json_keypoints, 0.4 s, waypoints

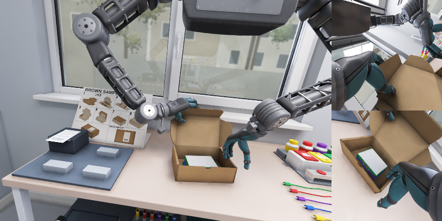R -84 -104 916, -15 -10 -98, 86 48 -18, 76, tips 15 1 124, 21 92 125, 3 93 124, -12 93 122. L 46 85 1040, 69 -52 -51, -11 62 -78, 69, tips 16 -8 126, 20 -93 125, 4 -90 126, -12 -87 122. Base. Camera -611 145 1230, 96 7 -27, 10 -99 9
{"right": {"points": [-65.6, -92.5, 1034.2, -125.0, -127.0, 924.7, -42.2, -81.1, 907.6], "thumb": [14.9, 1.2, 124.4], "index": [21.1, 92.3, 125.3], "middle": [2.9, 92.7, 124.4], "ring": [-12.2, 92.6, 121.7]}, "left": {"points": [-36.0, 146.8, 1101.2, 41.5, 112.2, 1005.4, 51.2, 56.9, 1074.7], "thumb": [16.2, -7.5, 125.7], "index": [19.8, -93.4, 125.2], "middle": [4.3, -90.1, 125.5], "ring": [-12.3, -87.1, 122.0]}, "base": [0.0, 0.0, 0.000]}

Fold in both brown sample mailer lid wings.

{"right": {"points": [-67.5, -93.0, 1027.9, -129.7, -128.4, 920.5, -48.8, -82.6, 900.6], "thumb": [15.0, 1.7, 124.2], "index": [20.7, 92.6, 125.6], "middle": [6.9, 90.7, 127.4], "ring": [-12.2, 92.7, 121.4]}, "left": {"points": [-56.4, 135.6, 1069.8, 37.5, 112.7, 985.7, 29.0, 44.1, 1042.7], "thumb": [15.2, -4.4, 125.2], "index": [20.8, -89.6, 125.7], "middle": [4.3, -90.9, 125.6], "ring": [-12.3, -86.7, 122.0]}, "base": [0.0, -0.1, 0.000]}
